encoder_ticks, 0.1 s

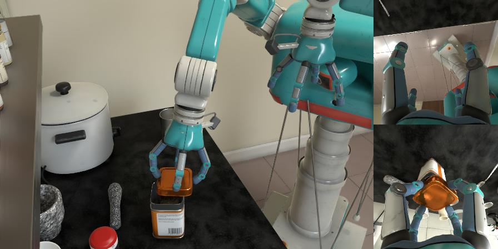R joints 127 27 -148 62 -27 49 172, 652 -192 150, 27 -4 -96, 82 54 20, 65, tips 0 -40 123, 39 0 123, 0 39 123, -39 0 123. L joints 120 27 -72 79 -65 98 -10, 419 -23 289, 0 0 -100, 0 -100 0, 126, tips 0 73 123, 73 0 123, 0 -73 123, -73 0 123. Torso joints 307. Camera 1103 131 644, -70 -46 -55, -55 84 -1
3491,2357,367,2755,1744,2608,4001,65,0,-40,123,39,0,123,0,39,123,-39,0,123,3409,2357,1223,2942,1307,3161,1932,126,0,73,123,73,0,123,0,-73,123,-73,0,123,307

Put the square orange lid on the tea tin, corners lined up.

3468,2362,366,2733,1738,2606,3986,50,0,-12,114,0,0,107,0,2,108,-3,0,109,3410,2357,1223,2942,1307,3161,1932,126,0,73,123,73,0,123,0,-73,123,-73,0,123,307
